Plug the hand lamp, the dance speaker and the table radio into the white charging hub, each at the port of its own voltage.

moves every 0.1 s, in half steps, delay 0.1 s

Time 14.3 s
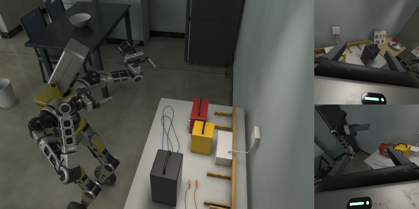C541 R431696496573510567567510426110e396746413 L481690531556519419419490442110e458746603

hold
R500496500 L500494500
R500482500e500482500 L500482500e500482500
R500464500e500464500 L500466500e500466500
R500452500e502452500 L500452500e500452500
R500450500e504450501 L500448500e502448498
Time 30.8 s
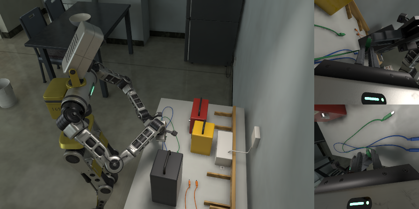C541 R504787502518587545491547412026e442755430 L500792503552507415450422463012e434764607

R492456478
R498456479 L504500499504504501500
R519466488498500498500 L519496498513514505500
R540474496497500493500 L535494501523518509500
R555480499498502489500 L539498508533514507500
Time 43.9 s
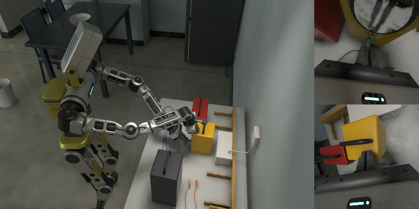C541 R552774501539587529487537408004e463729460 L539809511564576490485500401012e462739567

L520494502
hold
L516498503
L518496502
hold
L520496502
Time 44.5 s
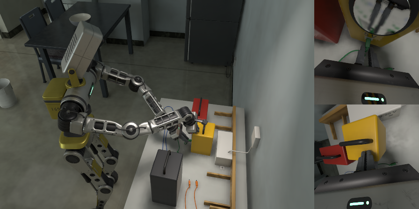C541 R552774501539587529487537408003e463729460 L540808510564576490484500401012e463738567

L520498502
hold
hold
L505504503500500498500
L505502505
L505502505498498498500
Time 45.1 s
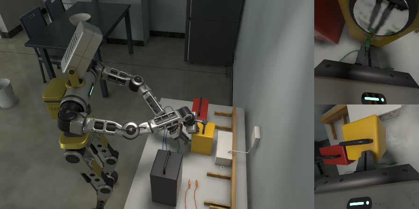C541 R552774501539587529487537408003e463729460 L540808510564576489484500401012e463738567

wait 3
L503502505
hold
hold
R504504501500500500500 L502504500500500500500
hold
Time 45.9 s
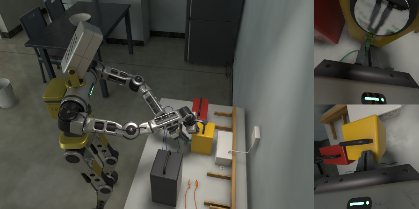C541 R552774501539587529487537408003e463729460 L540808511565575489484499401012e463738568

hold
hold
R502502500 L500502500500500500500
hold
hold
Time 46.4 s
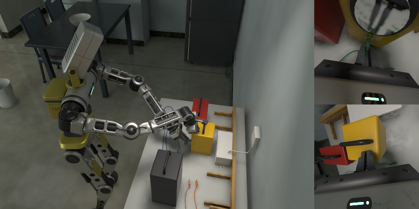C541 R552774501538588529487537408004e463729460 L540808511565575489484499401012e463738569

hold
R500502500500500500517 L500500500500500500512
hold
hold
L502502498
hold
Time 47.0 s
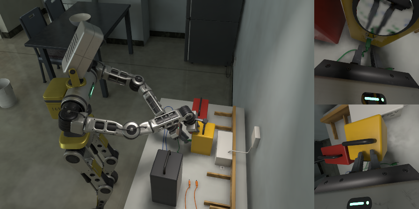C541 R552773502539587530487537408020e464729460 L540808511565575489484499401024e463738569

R500512492
R497520493 L500502500
R497518493499502504500 L500498502
R496510491 L497494505502498500500
R495498493 L494484507
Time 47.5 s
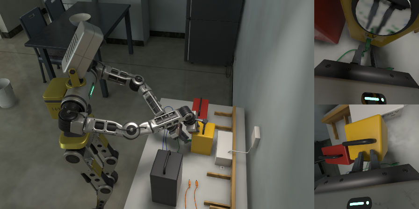C541 R552773502539587530487538408020e463729460 L540807511565575489484499401024e463738569

R495486493497500504500 L487474503
R498470498 L481464502
R500462502 L479458504
R502464492500502500500 L480456496502510502500
R500468478500504502500 L481460482505524505500
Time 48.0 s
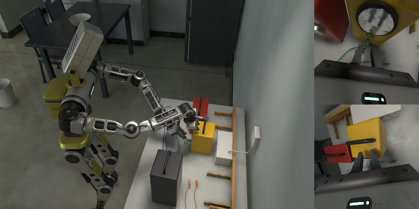C541 R552767501538588529486536408021e464727459 L535799512565575489484500401024e464734575

R501470464498504502500 L482464470509534506500
R501468455494502499500 L479468465509538506500
R497468446488502498500 L475478462507538506500
R492468439486500497500 L470490459505536505500
R484468438487500495500 L464502458505538503500
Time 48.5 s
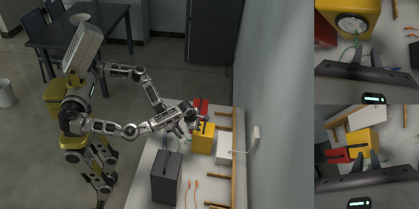C541 R551758489539589523484531406021e464723453 L529791503556579475453505412024e466727578

R476468438487498495500 L463508462505538503500
R462468455485496495500 L460514465504538503500
R449464479485494493500 L460516467502538500500e500500500
R442462492485492493500 L457518473502538500500e499500504
R440462492485492493500 L454514474500538500500e499502506
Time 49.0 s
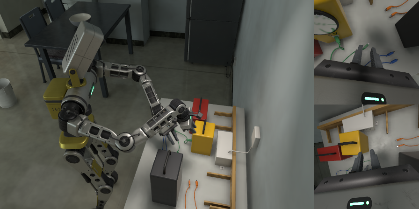C541 R542749478544589512489519402021e460724437 L519794494543581461426507434024e466726577

R442464482486490491500 L451514480500538500500e498504512
R445468468486488491500 L448512483500538500500e500500512
R449472459486486491500 L448508487498538500500e499502516
R452476457486486489500 L447506489496538497500
R455482460488486489500 L447512491495538497500
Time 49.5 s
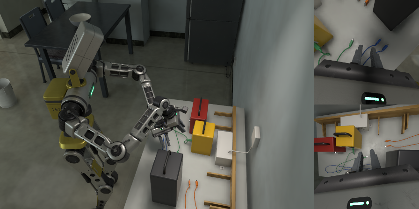C541 R527740470552586505500506400021e453724423 L505796489527581447407507464024e466727580

R461486463491488492500 L449516490495538497500
R466490466495492495500 L456522487493536496500
R469492473499494496500 L463530482493536496500
R474494478500494498500 L471534480491536496500
R477496483500496498500 L480534478491534496500
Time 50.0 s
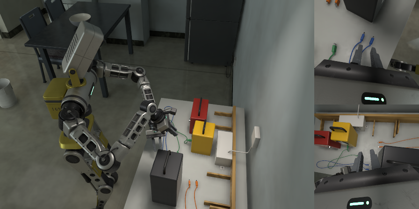C541 R517736462557582505509500400021e444724411 L493802485510577436401510497024e464732583

R484498489 L491526486493522496500
R493498494500498500500 L495512493496510497500
hold
hold
hold
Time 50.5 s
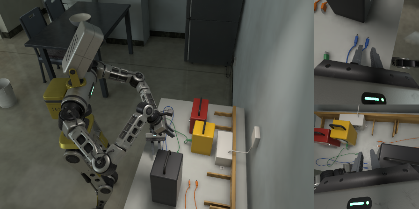C541 R514736459557582506511500401021e440724408 L491807482502573432401512510024e462740581

hold
L502500502
hold
L502500500
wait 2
L500502498500502500500
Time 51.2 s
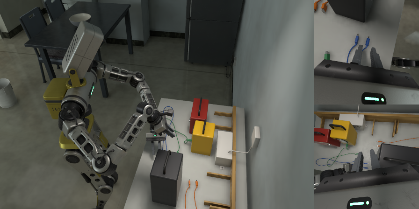C541 R514736459557582506511500401021e440724408 L492807483502574432401512510024e462740581

L501516486500506500500
L501530474502508500500
L501538467502508500500
L503536468500506500500
L501530474
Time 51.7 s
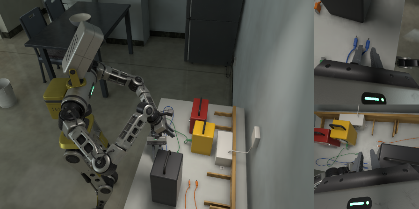C541 R514736459557582506511500401021e440724408 L492812478499574433402512515024e460745574

L500520482
L498510489
hold
hold
hold
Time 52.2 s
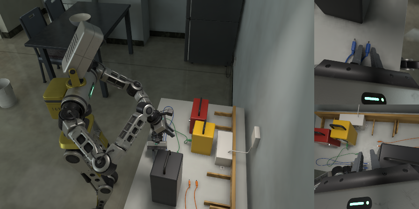C541 R514736460557582506511500401021e440724408 L492816474498574433402511516024e458748568

L499506496500500498476
hold
L500504498
L500504500500500500500
hold
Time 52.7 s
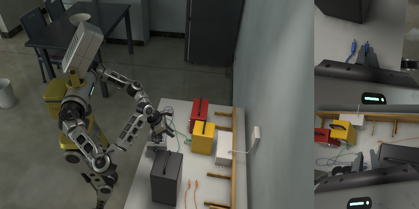C541 R514736459557582506511500401021e440724408 L492816474498574433402512516011e458748567

hold
L500496500
L500486500
L500470500
L500458502
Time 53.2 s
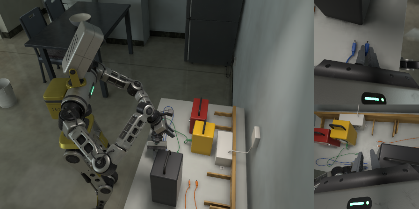C541 R514736459557582506511500401021e440724408 L492814473498574433402512516011e459747568

R495498497498502500500 L507452514502492500500
R489498494498504500500 L512452529504484501500
R484496491498504502500 L518458553506476501500
R482498490498504502500 L522464572508472502500
R481500492498504502500 L524472582506470501500
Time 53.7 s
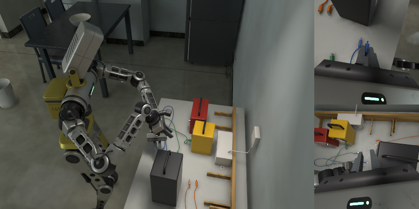C541 R512735458557582504509499400021e440723407 L495802482507576436401512503011e464736577

R482504490500506502500 L525478587505470503500e503450566
R482506488500506502500 L525484587504470503500e495460566
R480508486 L525484587502468500500
R482506486500504500500 L525486589502468500500
R482502486500504500500 L525488589500468500500
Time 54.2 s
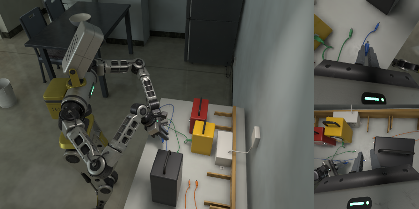C541 R507736455556583501505498400021e436723404 L502797505524579443404511475011e463725596

R487502485500504500500 L525490589498468500500
R487502485 L524494591496470501500
R488502487500502500500 L522496590494470501500
R488500487 L518500590494468501500e459506559
R488500489502502498500 L516506589494468501500e458506555
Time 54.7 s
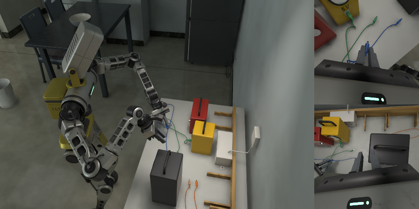C541 R503737451557582499502498400021e432723401 L508795530539577449415509448011e455724614

R487500491 L522508584492470498500e460508547
R489500492 L526510575492474498500
R491500492 L528510563494476501500
R491500492502502500500 L527506548494484501500
R493500494 L523504537496490499500
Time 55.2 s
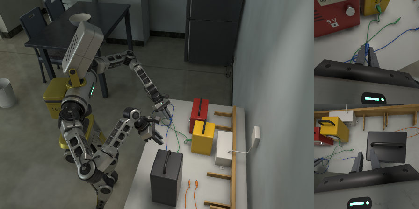C541 R500737449557582500501499400021e428722398 L514797550551574456431505428011e445726625

L514502521
R498500500 L503502507500498500500
L500500500
hold
hold
hold
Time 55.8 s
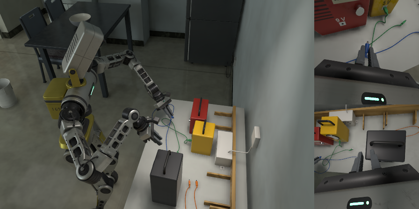C541 R499737448557582500500500400021e427722398 L516797553553573456433504426011e444726626

hold
L498500500
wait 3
B502500505
B509500519
B516501534
R505502503 B519501540
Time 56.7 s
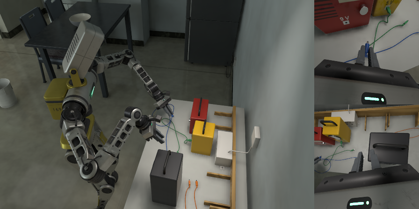C541 R504736452558582502504500400021e431722399 L517797558554573459436505424011e443726628

B516500532
hold
R497498495500500498500
L498498498
R498500500
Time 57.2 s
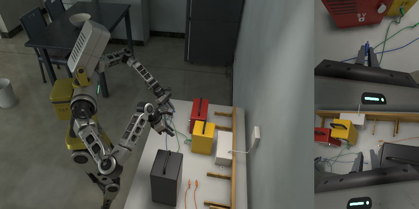C541 R514737462557582506511500401021e447722404 L519797568557573462441504419011e439726633

hold
hold
hold
R510498522498496500500 L507500497500496500500
R523500548494492499500 L513500495500492502500
R533508568492486498500 L518500491500490502500
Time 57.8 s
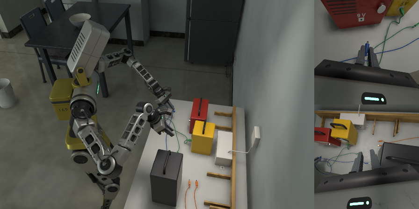C541 R514737462558582506511500401021e448723405 L519797568557573463442504419011e440727632

R537516577492480498500 L520500492500490502500
R538524581492478498500 L518504489500488500500
R540528584492476498500 L518508491500488500500
R542530586492476498500 L516514493500488502500
R542530586492476498500 L515516495498488502500
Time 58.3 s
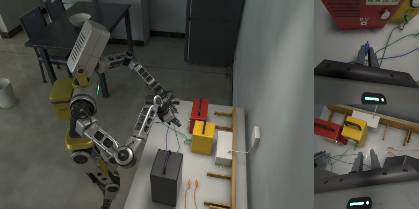C541 R524741484557582510529492405021e463726420 L524798565560574469451503413011e443730628

R542528586494476499500 L516516493498488502500
R543524588496474499500 L516514491500488500500
R543522588498474500500 L517512489500488500500
R541522588500474500500 L518508489500488500500
R541524590500474498500 L518506489500488502500
